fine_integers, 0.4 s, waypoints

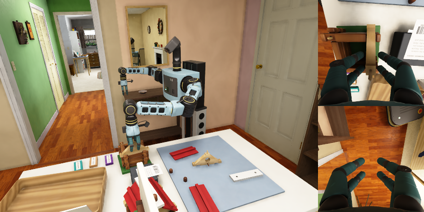R 310 -539 160, 0 0 -100, 26 96 0, 26, tips 18 -21 131, 19 21 131, -19 22 131, -19 -21 131. L 570 359 136, 0 -3 -100, 16 99 -3, 30, tips 18 23 131, 19 -23 131, -19 -23 131, -19 23 131. Base. Camera 831 1173 674, -43 -83 -36, -88 48 -5
30994,-53865,15950,-4180,-31111,24,2635,1846,-2119,13119,1857,2136,13085,-1857,2177,13089,-1857,-2143,13102,57021,35922,13573,2485,31256,-470,2961,1843,2284,13090,1857,-2297,13085,-1857,-2307,13091,-1857,2301,13127,0,0,0

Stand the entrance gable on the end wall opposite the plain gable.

31010,-53817,15973,-4264,-31167,41,2638,1846,-2063,13124,1857,2147,13079,-1857,2099,13077,-1857,-2097,13092,57021,35922,17573,2484,31255,-472,3051,1843,2271,13050,1857,-2316,13069,-1857,-2284,13082,-1857,2356,13089,4,-1,-2
